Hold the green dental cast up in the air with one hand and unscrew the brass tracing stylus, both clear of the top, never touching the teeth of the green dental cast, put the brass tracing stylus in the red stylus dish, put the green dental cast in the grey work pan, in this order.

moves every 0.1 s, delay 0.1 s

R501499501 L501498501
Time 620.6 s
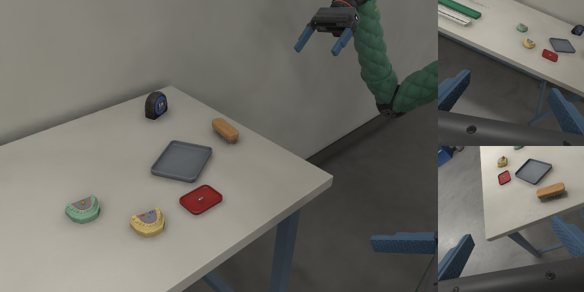C534 R564602509445557439439523576110e657672578 L542599330428550549555497584110e659663265

L501499501
hold
Re502500498 Le501498501
hold
Re506498496 Le503497503
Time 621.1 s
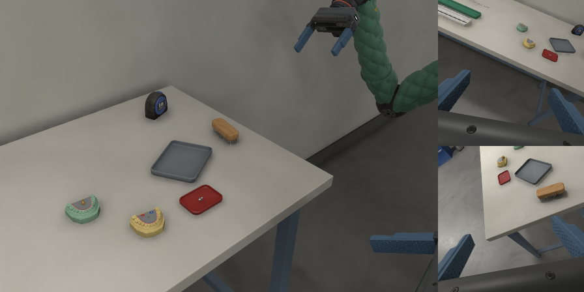C534 R564602509445557439439523576110e658672578 L542599330428550549555497584110e659663265

Re508497495 Le505496505
Re509496495 Le506495505
R502501500e509497495 Le506496505
Re509496494 Le506495505
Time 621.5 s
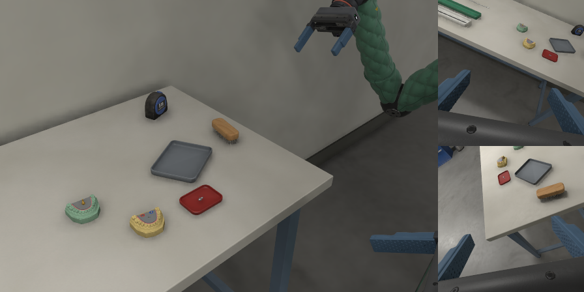C534 R564602509445557439439523576110e662670576 L542599330428550549555497584110e662661268

Re511494494 Le508494506
Re512493493 L501499500e509493507
Re513492493 Le510492508
Re514491492 Le510491508
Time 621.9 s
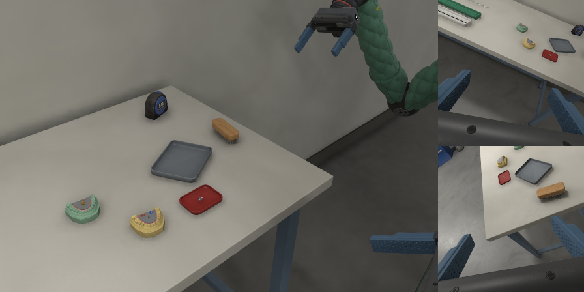C534 R564602508445557439439523576110e667667573 L542599330428550549555497584110e667658271

Re515490491 Le511490509
Re515490491 Le511490509
Re515489491 Le511489509
Re515488491 Le512488509
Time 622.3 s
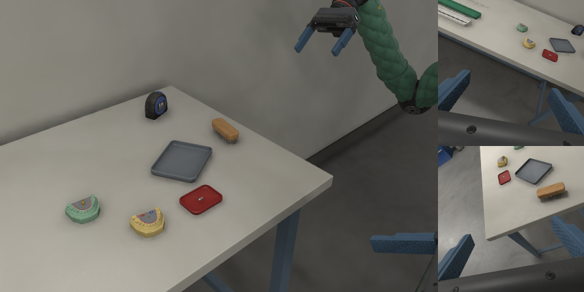C534 R564602508445557439439523576110e674663569 L542600330428550549555497584110e672654275

Re516487491 Le512488510
Re516486491 Le512487510
Re515487491 Le511487510
Re514487491 Le511487510
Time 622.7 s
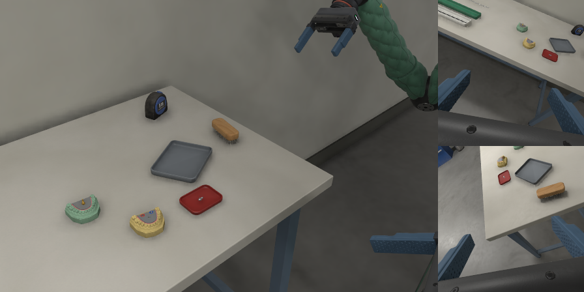C534 R564602509445557439439523576110e682657565 L542599330428550549555497584110e678649280

R500499501e513486491 Le511486509
Re514485491 Le511485509
Re514485491 Le510485509
Re514484491 Le510485509
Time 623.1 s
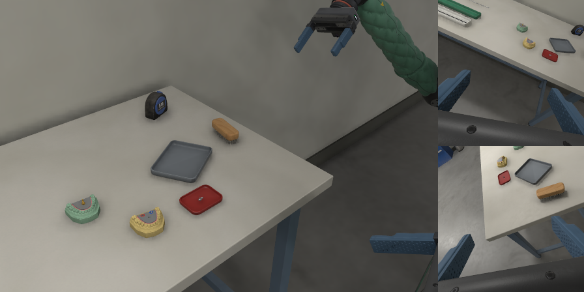C534 R564602509445557439439523576110e689651562 L542600330428550549555497584110e684642284

Re513484491 Le510485509
Re513484491 Le509484509
Re512483492 Le509484509
Re512483492 Le509484509
